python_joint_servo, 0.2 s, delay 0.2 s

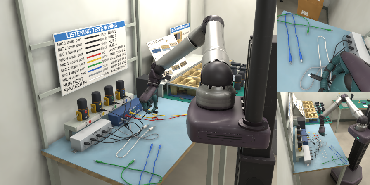R joints 85 66 49 94 -20 53 -84, 368 -256 121, -22 6 -97, 61 79 -10, 0, tips 16 38 106, 19 51 108, 7 45 62, -10 43 56, -22 42 51. Torso joints 775. Base. Camera 62 1009 729, 26 -90 -35, -96 -27 -4
arm.servo_j([1.486, 1.157, 0.856, 1.645, -0.350, 0.926, -1.472])
arm.gripper.move(0.000)
arm.move_thumb(0.016, 0.038, 0.106)
arm.move_index(0.019, 0.051, 0.108)
arm.move_middle(0.007, 0.045, 0.062)
arm.move_ring(-0.010, 0.043, 0.056)
arm.move_little(-0.022, 0.042, 0.051)
torso.move(0.775)
base.move(0.000, 0.000, 0.000)

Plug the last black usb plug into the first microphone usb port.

arm.servo_j([1.608, 1.093, 0.926, 1.861, -0.129, 0.533, -1.213])
arm.move_thumb(0.018, 0.042, 0.104)
arm.move_index(0.020, 0.047, 0.105)
arm.move_middle(0.007, 0.044, 0.067)
arm.move_ring(-0.010, 0.042, 0.059)
arm.move_little(-0.021, 0.041, 0.053)
